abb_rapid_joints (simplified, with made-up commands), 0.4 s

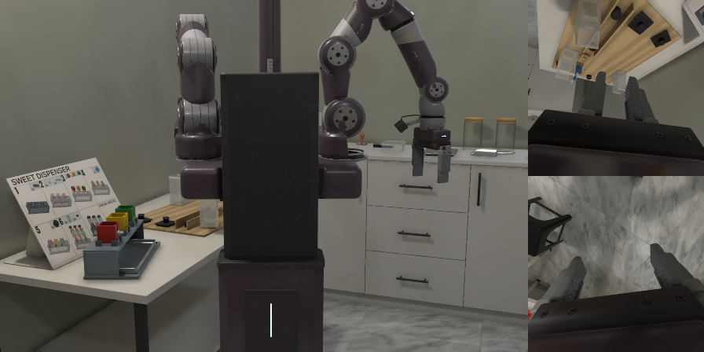R joints 91 -7 29 130 0 28 -25, 54 -418 298, 0 0 -100, 92 40 0, 94. L joints 12 7 44 95 56 -1 -68, 517 289 292, 54 13 -83, -5 99 12, 30. Torso joints 790. Base. Camera -1496 -21 592, 98 3 -19, 2 -100 -1
T_ROB_R: MoveAbsJ [91.4,-7.3,29.4,130.0,-0.3,28.0,-24.6], v10, fine, tool0;
T_ROB_R: g_MoveTo 94.0;
T_ROB_L: MoveAbsJ [12.1,6.9,44.2,95.2,56.1,-0.7,-67.6], v10, fine, tool0;
T_ROB_L: g_MoveTo 30.4;
Set_torso [789.9];
Set_base [0.0,0.0,0.0];

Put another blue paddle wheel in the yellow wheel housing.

T_ROB_R: MoveAbsJ [91.4,-6.9,28.4,130.4,-0.2,28.2,-24.7], v10, fine, tool0;
T_ROB_L: MoveAbsJ [4.1,3.0,69.2,70.1,60.8,-14.4,-54.7], v300, fine, tool0;
Set_torso [788.3];
Set_base [-0.1,0.0,0.0];
